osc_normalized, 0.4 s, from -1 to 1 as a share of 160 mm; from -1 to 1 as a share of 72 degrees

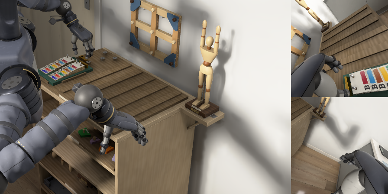R 341 -360 257, 0 0 -100, 94 34 0, 96, tips 15 -12 123, 21 106 124, 4 106 125, -13 107 122, -28 104 102. L 332 534 102, 1 0 -100, -72 69 -1, 52, tips 15 -13 125, 24 -81 126, 7 -79 125, -10 -40 66, -21 -39 59. Base. Camera 126 -1453 1109, 21 82 -53, 97 -23 4

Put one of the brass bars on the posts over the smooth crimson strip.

[0.000, 0.000, 0.000, 0.000, 0.000, 0.000, -1.00, 0.000, 0.000, 0.000, 0.000, 0.000, 0.000, 0.000, 0.000, 0.000, 0.000, 0.000, 0.000, 0.000, 0.000, 0.000, 0.027, 0.049, -0.056, 0.003, 0.005, -0.086, -0.28, 0.000, 0.000, 0.000, 0.000, 0.000, 0.000, 0.000, 0.000, 0.000, 0.000, 0.000, 0.000, 0.000, 0.000, 0.000, 0.000, 0.000, 0.000]
